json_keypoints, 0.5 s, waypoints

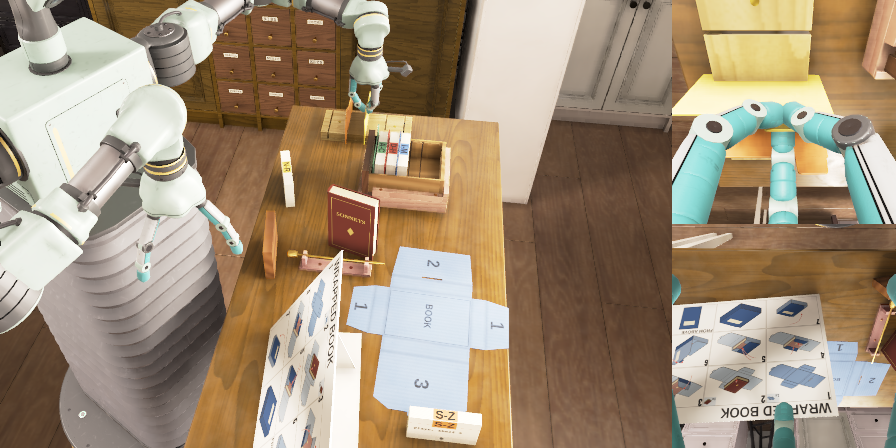R 378 -59 348, 0 0 -100, 0 100 0, 142, tips 0 -82 147, 71 41 147, -71 41 147. L 204 675 100, 0 0 -100, 86 -50 0, 0, tips 0 6 147, 6 -4 146, -8 -6 147. Base. Camera 985 -456 1098, -43 55 -72, 79 61 0
{"right": {"points": [378.0, -59.1, 468.4, 377.7, -140.4, 348.5, 377.7, 21.7, 348.2], "thumb": [0.0, -81.8, 146.7], "index": [70.7, 40.8, 146.7], "middle": [-70.7, 40.8, 146.7]}, "left": {"points": [203.8, 675.5, 220.1, 212.8, 670.3, 100.1, 195.6, 680.4, 100.1], "thumb": [0.0, 5.6, 146.9], "index": [5.9, -4.1, 145.8], "middle": [-8.2, -5.7, 147.3]}, "base": [0.0, 0.0, 0.000]}

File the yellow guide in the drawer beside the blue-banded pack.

{"right": {"points": [378.0, -59.2, 468.5, 377.6, -140.4, 348.6, 377.6, 21.7, 348.3]}, "left": {"points": [203.3, 675.0, 288.0, 212.8, 669.6, 168.1, 194.6, 680.3, 168.0], "thumb": [0.0, -6.7, 140.3], "index": [-7.2, 4.1, 136.5], "middle": [9.0, 5.4, 136.4]}}
